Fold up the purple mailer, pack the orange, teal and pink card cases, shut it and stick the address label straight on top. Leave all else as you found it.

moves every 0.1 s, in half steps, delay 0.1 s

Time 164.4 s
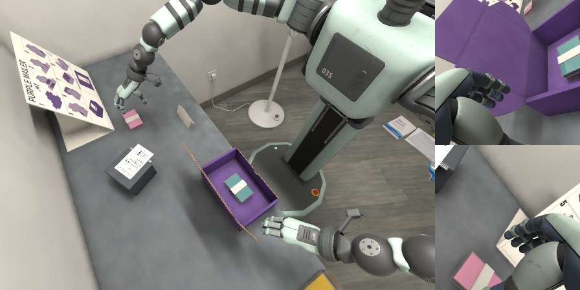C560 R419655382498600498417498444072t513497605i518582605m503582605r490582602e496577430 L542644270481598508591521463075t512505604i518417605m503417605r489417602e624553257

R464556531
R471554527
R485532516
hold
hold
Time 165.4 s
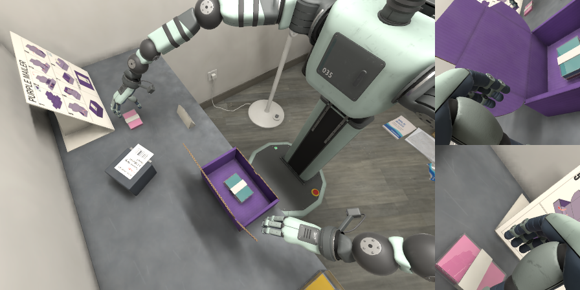C560 R411668387498600498417497444072t513497605i518582605m503582605r490582602e495591421 L543644271481598508591521463075t512505604i518417605m503417605r489417602e624553257

R502536494499496502500
R501532498
R503528499
R503524502
R503524502
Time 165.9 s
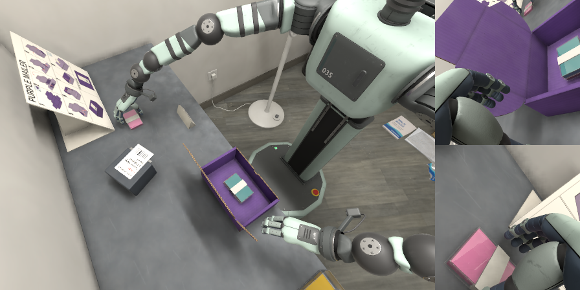C560 R411676386497600498418497443072t513497605i518582605m503582605r490582602e495599416 L543644271481598507591521463075t512505604i518417605m503417605r489417602e624553257

R504518500
R506512502
R506504502
hold
hold
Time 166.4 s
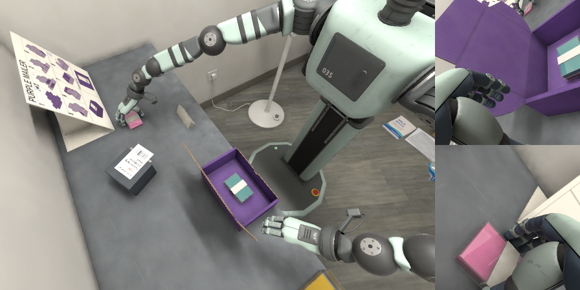C560 R411680386497600498418496443072t513497605i518582605m503582605r490582602e497606412 L543644271481598508591521463075t512505604i518417605m503417605r489417602e624553257

R503500502
hold
Rt499500499
Rt499501500i500498500m500499500r500498500
Rt499505500i500495500m500495500r500495500
Rt500508500i500492500m500492500r500491500
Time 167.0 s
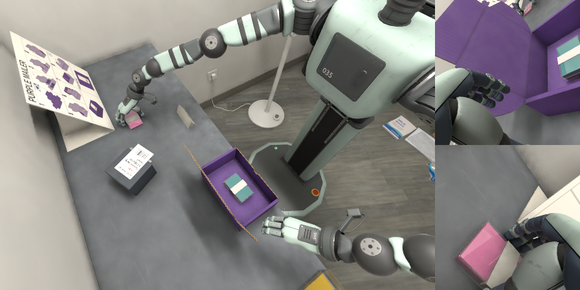C560 R411680386497600498418497443073t513496604i518581605m503582605r490582602e498607410 L543644271481598508591521463075t512505604i518417605m503417605r489417602e624553257

Rt500512500i500490500m500489500r500489500
Rt500513500i500495500m500490500r500495500
Rt500507500i500495500m500495500r500495500
Rt500503501i500499500m500500499r500495500
R504500500t500508501i500496500m500499500
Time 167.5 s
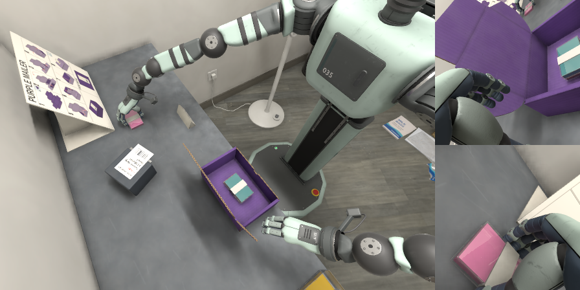C560 R411680386497600498418497443056t513503604i518572605m503571606r490572602e498607410 L543644271481598508591521463075t512505604i518417605m503417605r489417602e624554257

Rt500514500i500494500m500497499r500499500
Rt500518499i500493499m500496499r500499500
hold
Ri500493500m500496500
hold
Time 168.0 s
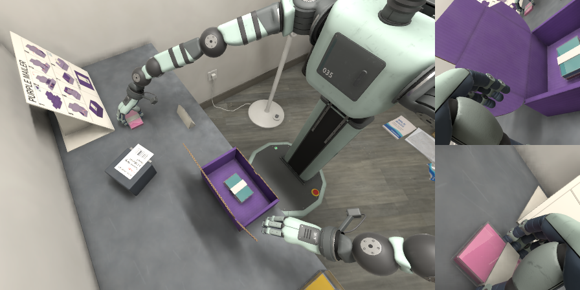C560 R411680386498600498418497443054t513504605i518570605m503570605r489570602e498606411 L543644271481598508591521463075t512505604i518417605m503417605r489417602e624553257

hold
R504496500e502502494 L502496501
R504484500e502490497 L502484501e496486500
R503466502e501472498 L502466501e496468500
R503448502e496448507 L503452502e497456501
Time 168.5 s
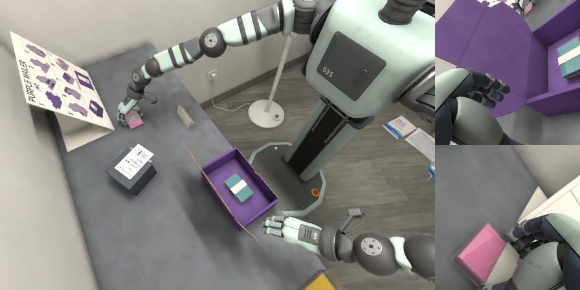C560 R411678386498600498418497443054t513505605i518570606m503571605r489571602e498603410 L542642270481598508591520463075t512505604i518417605m503417605r489417602e625550257

R506440502e491432518 L503444502e501452503
R508448503e495444508 L503450502e497456501
R506452502e499456497 L502456501e496458500
R506456499e502462494 L500458500e494460498
R504454500e502462494 L502458501e496458500
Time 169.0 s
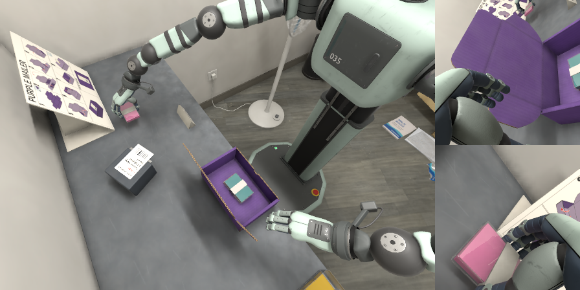C560 R411665386497600498418496443054t513505605i518570606m503571605r489571602e497588413 L542628271481598507591521463075t512505604i518417605m503417605r489417602e625538258

R506460502e505474484 L503464502e492462497
R506476502e511496476 L503476502e490474496
L503492499
hold
hold
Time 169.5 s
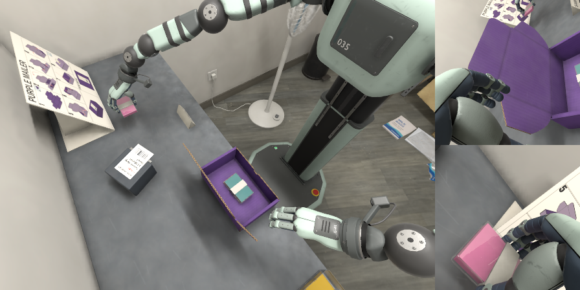C560 R411659386497600498418496443054t513505605i518570606m503571605r489571602e498585410 L543622271481598507591521463075t512505604i518417605m503417605r489417602e624532257

hold
hold
R517486496500502500500
R530470483500500500500e482436562
R539460475e488444564
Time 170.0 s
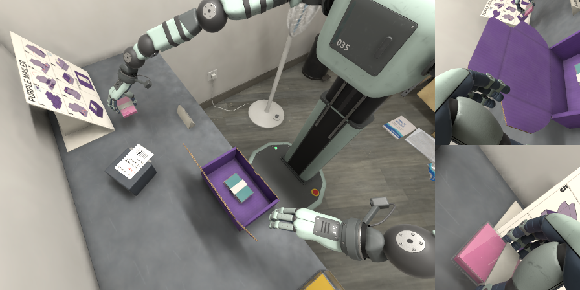C560 R412658385497600498417496444054t513505605i518570606m503571605r489571602e496578418 L542623270481598508591521463075t512505604i518417605m503417605r489417602e624532257

R547464471500496500500e497456553
R563476483e504460562
R582488505500498500500
R605496529500498500500
R623498545
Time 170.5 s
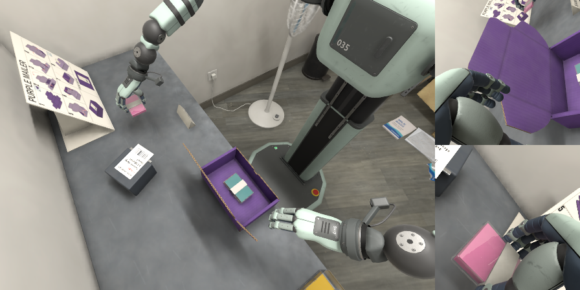C560 R426652382497600498418496442054t513505605i518571606m503571605r489571602e497569434 L542623270481598508591521464075t512505604i518417605m503417605r489417602e624532257

R624498540
R610498520501496498500
R596500490
R587500463
R589500438e493510489
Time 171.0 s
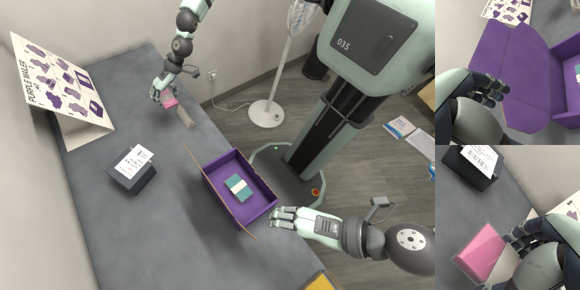C560 R455652389497600498419496441054t513505605i518571606m503571605r489571602e506565456 L543622271481598507591521463075t512505604i518417605m503417605r489417602e624532257

R594500422498498499500e482510465
R600500409e468508442
R600498398e456508416 L503498502
R599498392e455512388
R594498389500498500500e463512363
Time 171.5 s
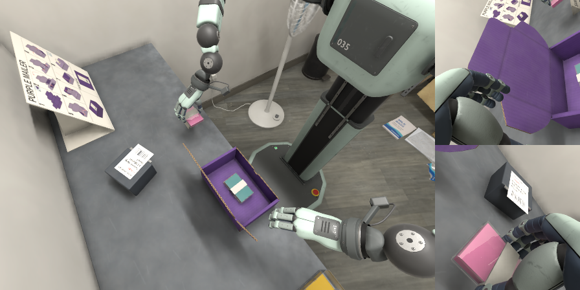C560 R480652367497600498420496440054t513505605i518571606m503571605r489571602e500567444 L543622271481598507591521463075t512505604i518417605m503417605r489417602e624532257

R586500391e472516354
R576498394e488518350
R569498395501498498500e505520354
R562498390e519518358
R558498393e530518370
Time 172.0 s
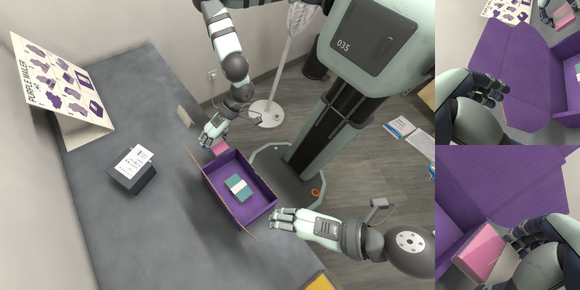C560 R501652338497600498421497439054t513505605i518571606m503571605r489571602e495571407 L543623270481598508591521463075t512505604i518417605m503417605r489417602e624532257

R551498400500498500500
R549504419
R548510443
R548518462
R544522476
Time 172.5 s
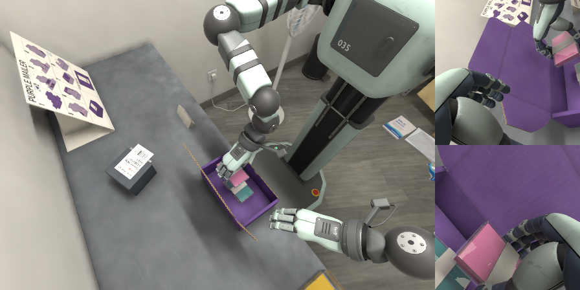C560 R515653313497600499422497438054t513505605i518571606m503571605r489571602e505575379 L543623270481598508591521464075t512505604i518417605m503417605r489417602e624532257

R530518486e521524478
hold
hold
R500498504
hold
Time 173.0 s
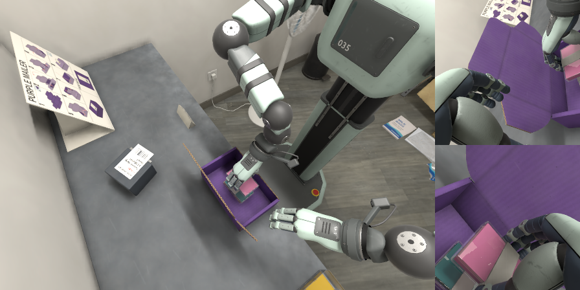C560 R521657309497600499422497438054t513505605i518571606m503571605r489571602e509579373 L543622270481598508591521464075t512505604i518417605m503417605r489417602e624532257

hold
hold
R501498506
hold
R500498504
hold
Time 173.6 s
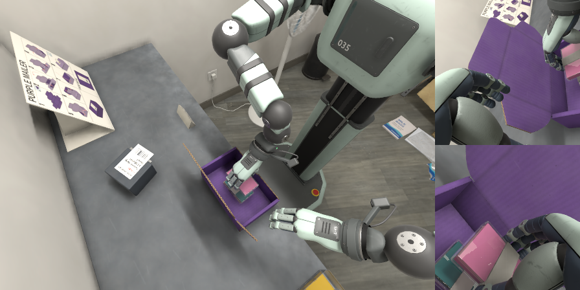C560 R521657310497600498422497438054t513505605i518571606m503571605r489571602e509580374 L543622270481598508591521464075t512505604i518417605m503417605r489417602e624532257

hold
R499526502
R497552501
R497556501
R497546501
R501534503
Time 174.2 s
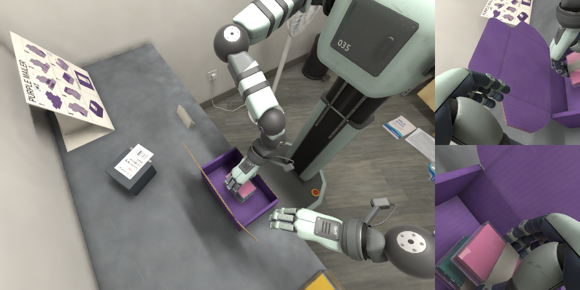C560 R521667309497600499422497438054t513505605i518571606m503571605r489571602e510584373 L543622270481598508591521464075t512505604i518417605m503417605r489417602e624532257

R501520503
R502512501
R501508503
R501502503498500499500
R501500503
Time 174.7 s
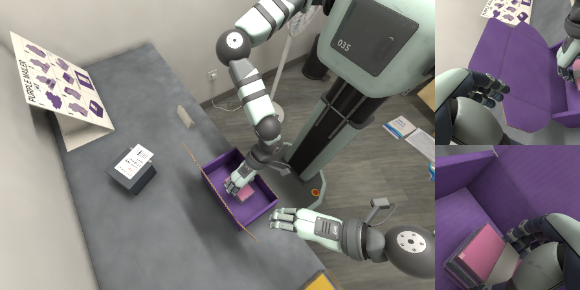C560 R520672309497600498422497438054t513505605i518571606m503571605r489571602e511585373 L543622270481598508591521463075t512505604i518417605m503417605r489417602e624532257

hold
hold
Rt500512500i499494500m500497500 L503510495514488504500t500496500i500502500m500502500r500502500
Rt500504500i500498500m500499500r500499500 L503524488531474508500t500494501i500503500
R502496501t500499500i500501500m500501500r500501500 L506536480545464512500t501482501i500509501m500505500
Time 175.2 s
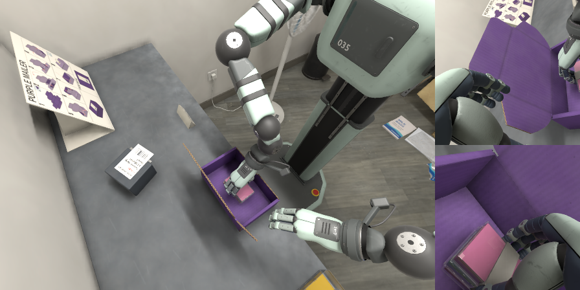C560 R520672309498600498422497438054t513505605i518571606m503571605r489571602e511585373 L543623270479597511592523467074t512504604i518417605m503417605r489417602e625534256

L507542478553458517500t500498500i500501500m500501500
R501490503t500499500i500501500m500501500r500502500 L508546477559452519500t500503500m500501500
R501484506i500501500m500501500 L508548477560450517500
R500474504t500497500i500503500m500503500r500503500 L508548477560450517500i500499500
R501468503t500494500i500507500m500508500r500508500 L508548477562450518500
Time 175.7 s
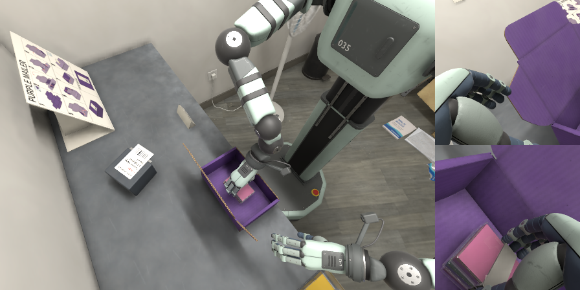C560 R521670309497600498422497438057t513502604i518572606m503572606r489573602e511585374 L543634264456579543590539521067t513500605i518420605m503420605r489419602e633557251

R501462503t500495500i500508500m500508500r500508500e496490502 L508550477560452517500
R502456504e492490505 L507548478560454514500
R504452505 L502542482554462513500
R504450505t500501500 L496534483544470509500
R504456505t500501500 L486520484531482503500
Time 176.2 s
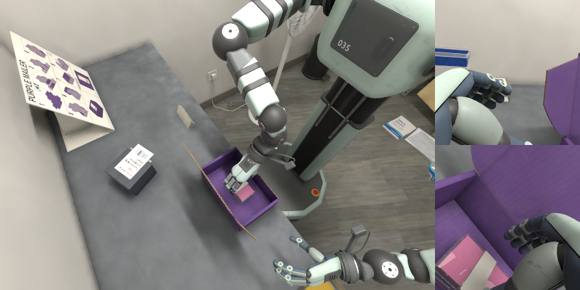C560 R521660309498600498422497438071t513497604i518580606m503580606r489581602e509581374 L544646257426544552565524572069t513502605i518420606m503420605r489419602e629579253

R506468506e501478491 L475510484523492498500
Re500484493 L451504476516498494500
R501494503 L428500471511502490500
L417496474506506490500
R499498502499500502500 L418496484505506492500
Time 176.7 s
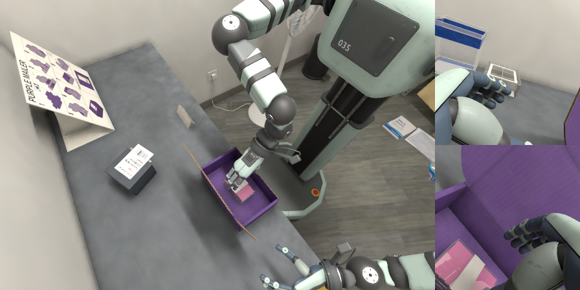C560 R522653310498600498422497438070t513498604i518581606m503581606r489581602e508576373 L531649250424535555560505580069t513502605i518420606m503420605r489419602e618583254

L428496494504504493500
L440496502503502495500
L465496504
L488498504500500500500
hold
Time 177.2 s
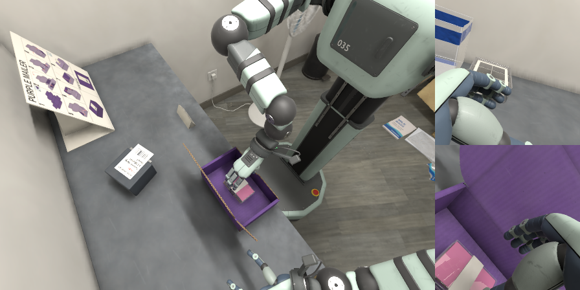C560 R521653310497600498422496438070t513498604i518581606m503581606r489581602e509577373 L516649248427536558562500578069t513502605i518420606m503420605r489419602e609583256

hold
hold
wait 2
L501496506
hold
hold
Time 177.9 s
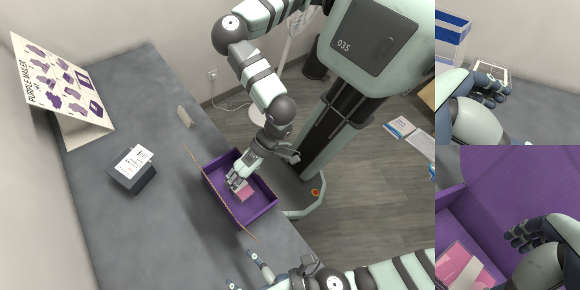C560 R521653310497600498422496438070t513498604i518581606m503581606r489581602e509577373 L515649249427536558562500578069t513502605i518420606m503420605r489419602e609584256

hold
R508500517492498495500t500504500i500498500m500497500r500497500
R518500531481496488500t500507500i500495500m500494500r500494500
R524498544472494485500t500510500i500491500m500490500r500491500
R528498549469492482500t500511500i500490500m500489500r500489500
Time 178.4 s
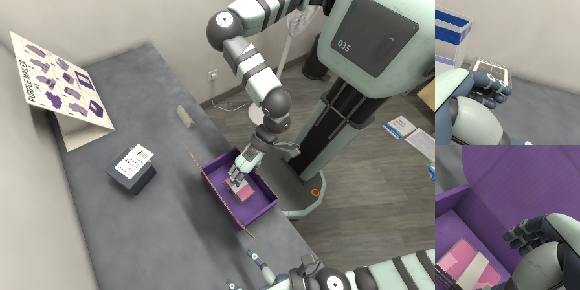C560 R525654314504599486423494436059t513504605i518576606m503575606r489576602e503577383 L516649248427536558562500578069t513502605i518420606m503420605r489419602e609583256

R528500546471492482500t500512500i500490500m500488500r500488500
R525500539475494484500t500511500i500490500m500488500r500488500
R523500531478494486500t500509500i500490500m500494500r500495500
R518500523481496488500t500503500i500495500m500495500r500495500
R509500515485498493500t500503500i500495500m500497500r500497500
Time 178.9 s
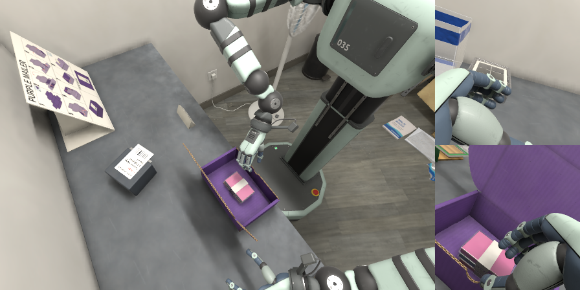C560 R532654324519592466426491434031t513518605i518561606m503562606r489562602e497574399 L516648249427536558562500578069t513502605i518420606m503420605r489419602e609583256

R502504508i500497499m500497499
R501510503t500507499i500494499m500497499
R502514501t500501500i500499500m500499500
R502516501
R502518501m500501500
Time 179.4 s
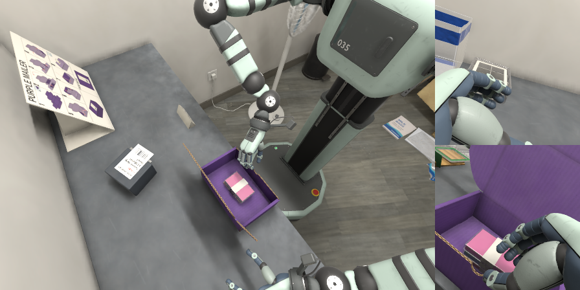C560 R532657324520591463426489434025t513521604i518558605m503558605r489560602e497575399 L516648249427536558562500578069t513502605i518420606m503420605r489419602e609583256

R502516501i500501500
R501512503
R501508503
hold
R501500503
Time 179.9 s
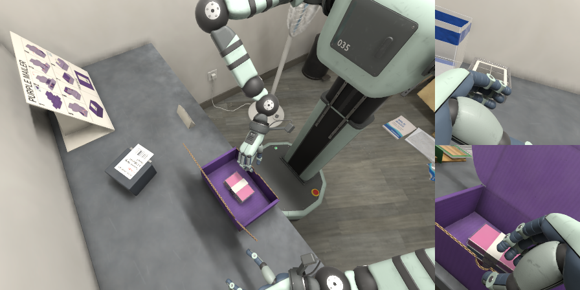C560 R532660324520591463426489434027t513520605i518559605m503559605r489560602e498577398 L516648249427536558562500578069t513502605i518420606m503420605r489419602e609583256

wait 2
R501516503t500504500i500496500m500497500r500496500 L500498504
R501534503t500505500i500494500m500496500r500494500e508526495 L496500507500502500500
R501542503t500505500m500496500 L494502510
R501540503500502500500t500505500i500494500m500496500r500494500 L494502513
R501526503t500505500i500494500m500496500r500494500 L494500513
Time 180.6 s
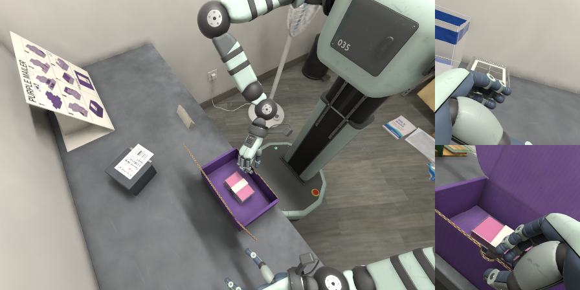C560 R532666324520591463426489434018t513524605i518554606m503556605r489555602e499581396 L515649249427536559563500578069t513502605i518420606m503420605r489419602e608584256

R501510503i500494500m500496500r500494500 L494500513500502500500
Rt499505500i500494500m500495500r500494500 L491502514
Rt499505500i500494500m500495500r500494500 L491502514500502500500
Rt500505500i500494499m500495500r500494500 L494502510
Rt500505500i500498499m500495500 L496500510500502500500
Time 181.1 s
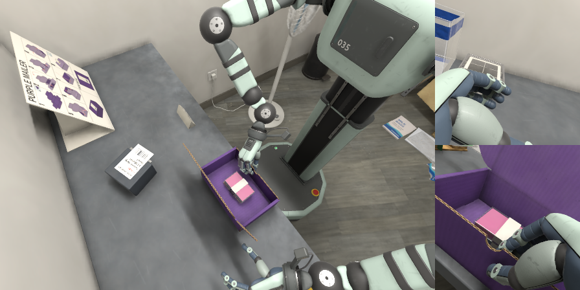C560 R532670324519591463425489435005t512530605i518546606m503549605r489546603e500584395 L513650252428536560564500577069t513502605i518420606m503420605r489419602e606585257

Rt500501500m500495500 L496500510
R502500504t500502499i500498499m500497500 L497498508499502502500
R501506503t502518493i499488496m501497498r500497499 L500498507500504500500
R501512503t504532482i498479490m501493495 L505496508
R501512503t506540472i497473485m501490493 L511494509498504499500
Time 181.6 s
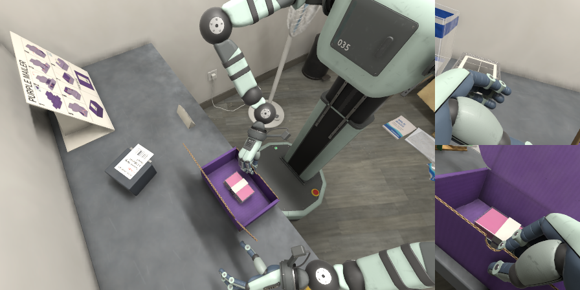C560 R532670324519591463425489435000t513533605i518545606m503544605r489542602e500584395 L512650254430535561566499575069t513502605i518420606m503420605r489419602e605585257

R501514503t506539473r502493497 L516492512
Rt505538474 L520494517500506500500
Ri497473484r502492496 L526498523500508500500
Rm502491495r501493496 L533498530500510500500
R502512504 L538498538500510500500
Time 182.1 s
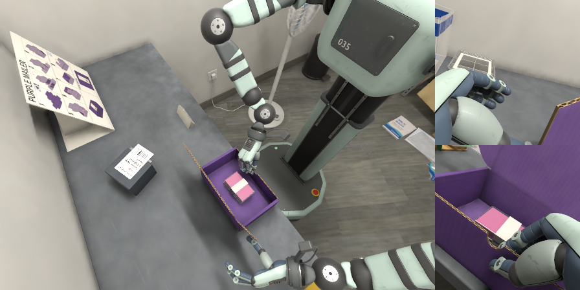C560 R531670324519591462425489435000t514535604i518544606m502543603r490541602e500584395 L516649258432536564569500573068t513501605i518420606m503420605r489419602e608583256

L529498540500512500500
L518500540500512500500t500502499
L508500536502512501500t500504499
L503502533502510501500t500506499
L501502522500506500500t501507499
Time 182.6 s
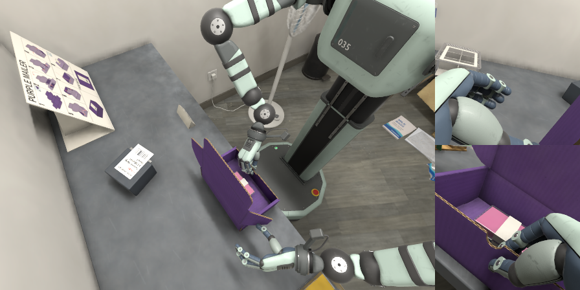C560 R531670324519591462425489435000t514535604i518544606m507543604r489540602e500584395 L523649268440536571576500565064t512497605i518420606m503420605r489419602e610581255

L500500512t501508499
hold
Lt501507499
hold
Lt502506499
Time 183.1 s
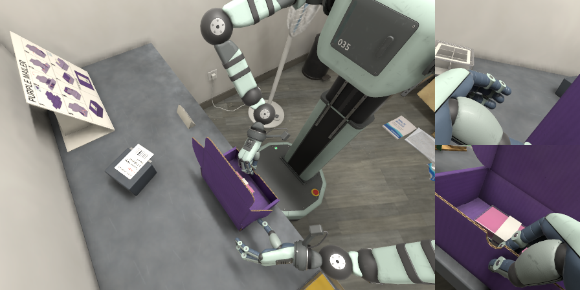C560 R531670324519591462425489435000t514535604i518544606m507543604r489540602e500584395 L523650270441536572577500563068t512501604i518420606m503420605r489419602e610581255

hold
hold
Rt503538474r502493496
Lt502503499
hold
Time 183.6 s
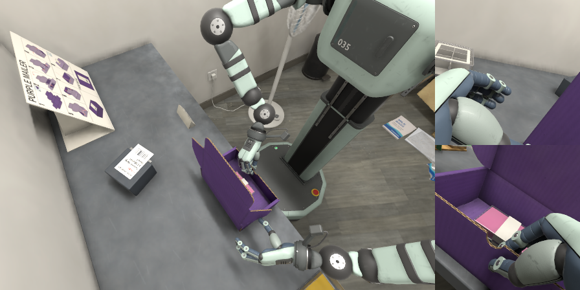C560 R531670324519591462425489435000t514535604i518544606m507543604r489540602e500584395 L523650270441536572577500563071t512504604i518420606m503420605r489419602e610581255

Lt502502500
L498498511500502500500t500496501i500502500m500503501r500503500
L494496525500506500500t500493501i500504500m500505500r500505500e497502501
L489494536500508500500m500505500
L486496536500508500500t500495500i500504500m500505500r500505500
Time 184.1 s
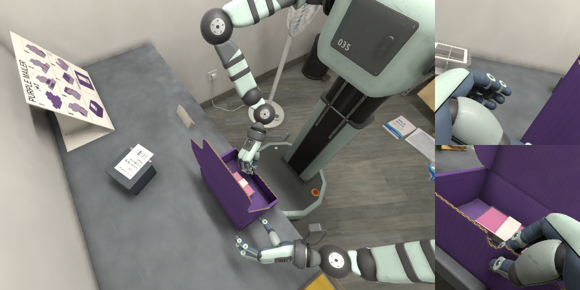C560 R531670324519591462425489435000t514535604i518544606m507543604r489540602e500584395 L522649273443536574579500561064t513500605i518423606m503423605r489422602e610581255

L484496533t500496500i500504500m500505500r500505500
L487498527500504500500t500496500i500504500m500505500r500505500
Rm497490494r502492496 L488498523t500496500i500504500m500505500r500505500
L484498518500504500500t501496500i500504500m500505500r500505500
L480498516500504500500t501496500i500504500m500505500r500505500
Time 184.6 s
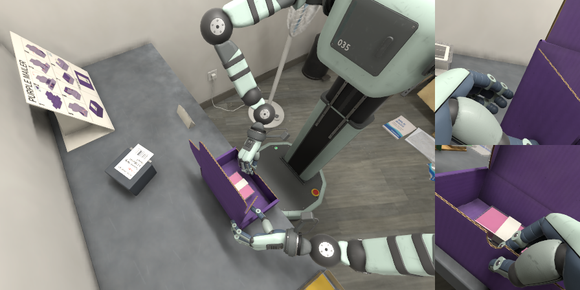C560 R531670324519591462425489435000t514535604i518544606m507543604r489540602e500584395 L519649279446536577582500557052t512494605i518428606m503430605r489429602e606581256

L480500513500504500500t501496500i500505500m500505500r500505500
L481500512t501501500i500505500m500505500r500505500
L482500510i500505500m500505500r500505500
L483500508i500505500m500505500r500505500
L486500508i500506500m500505500r500505500
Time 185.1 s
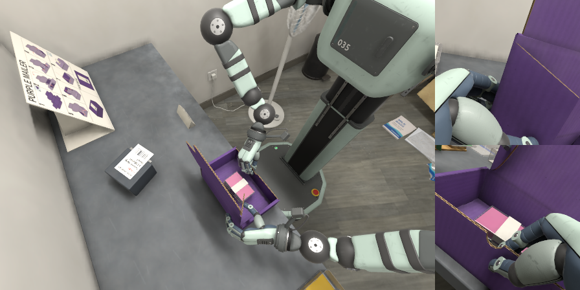C560 R531670324519591462425489435000t514535604i518544606m507543604r489540602e500584395 L514648283449535578584500555044t512493604i518435606m503438605r489437602e602582257

L488500504i500506500m500505500r500505500
L488500504i500506500m500505500r500505500
L491500504i500506500m500505500r500505500
L492500502i500506500m500505500r500505500
L494500501i500506500m500505500r500505500
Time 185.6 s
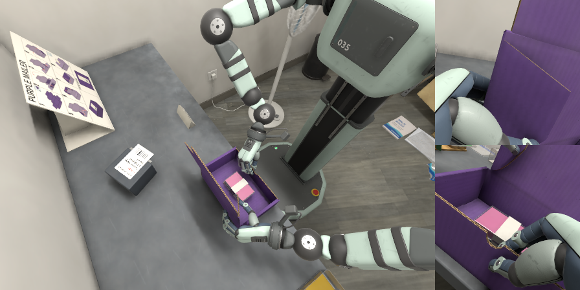C560 R531670324519591462425489435000t514535604i518544606m507543604r489540602e500584395 L511649284449535578584500555037t512494604i518443606m503445605r489443602e600583258

L494500501i500506500m500505500r500505500
Rm497489494r502491495 L496500502i500506500m500505500r500505500
Li500506500m500505500r500505500
Li500506500m500506500r500505500
Li500507499m500506499r500505500
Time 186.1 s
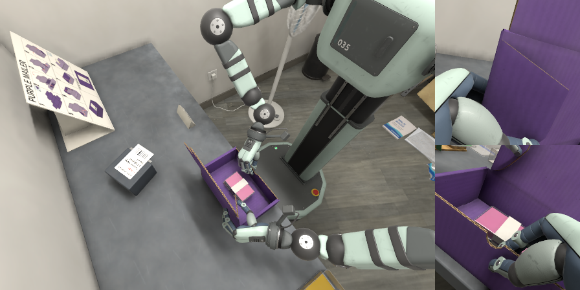C560 R531670324519591462425489435000t514535604i518544606m506543604r490540602e500584395 L510649283449535578583500555030t513494604i518452606m503452606r489451602e599583259

Rm498490494 Lt500494500i500503499m500501499r500506500
Lt500489500i500503498m500500499r500506500
Lt501486499i500504498m500500499
Rt503537475m499492496 Lt501485499i499507498m500503500r500503500
Lt501487498i499510497m500505499r501504499
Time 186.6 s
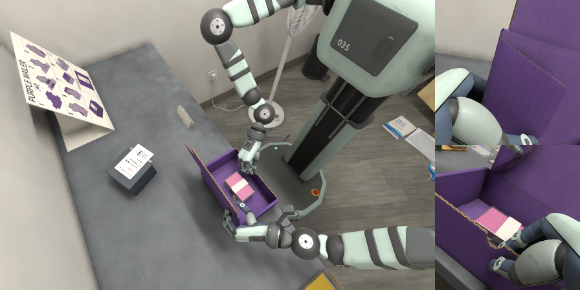C560 R531670324519591462425489435000t514535604i518544606m505543604r490540602e500584395 L510649284449536578583500555020t513488605i518456605m503456604r489459603e599583259

Lt500489498i499511496m500505499r501504499
Lt500490499i499512496m500505499r500502500
L501500498t500490498i499510496m500504499
Lt501489498i498510495m501505499r500501500
Lt501487497m501505499r500500499
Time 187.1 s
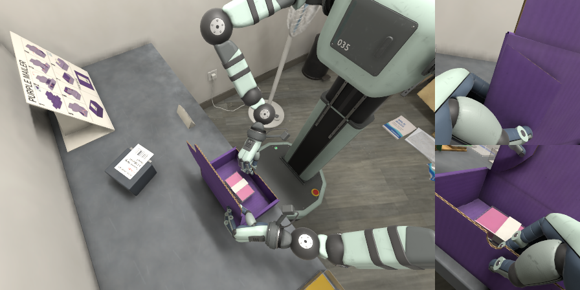C560 R531670324519591462425489435000t514535604i518544606m505543604r490540602e500584395 L509649284448535578583500555005t513480604i518462604m503461604r489462602e599583259

Lt500486497
Li497508496
Lt500488498i497506497m500503499
L503500499t500495499i498502499m500501499
L502500497t500501500i501500500m500500499
L503500495i501500500m500499500
L506500494t500501500i501500500m500499500r500499500
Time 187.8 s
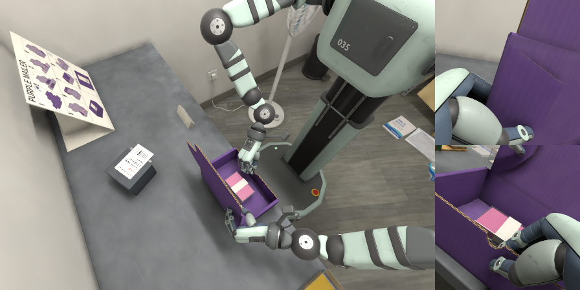C560 R531670324519591462425489435000t514535604i518544606m505543604r490540602e500584395 L510649283449536578583500555006t514481604i519462604m504462605r489462601e599583259

Rt502537475m499493496r502490494 L506498494t500501500i500499500m500499500r500498500
L507498493t500502499i500498500m500497499r500496500
L512498484500498500500t500504499i501492500m500492500r500492500
Rm501497499r501491495 L522498476500496500500t499506499i499484499m500486500r499486501
L530498467500494500500t499508500i498475499m500484501r499480501
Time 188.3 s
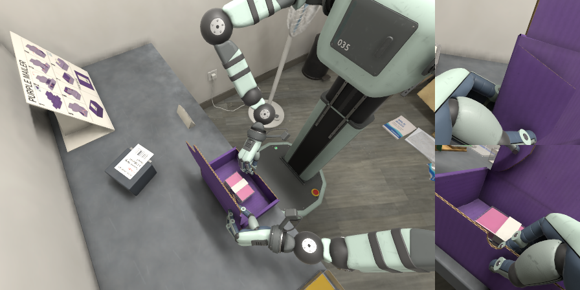C560 R531670324519590462425489435000t514535604i518544606m502543604r490540602e500584395 L511649281448536578583500556015t513486604i521458605m504459604r489458601e601583258

Rr502490494 L535498463500494500500t499507500i497483500m500485501r500484501
Rm500495498r505488493 L533498466500494500500t499504500i498492501m500490500
R502512504503500499500 L526498474500494500500t500499500
Ri496473483r502489494 L514498485t500496501
Lt500495500
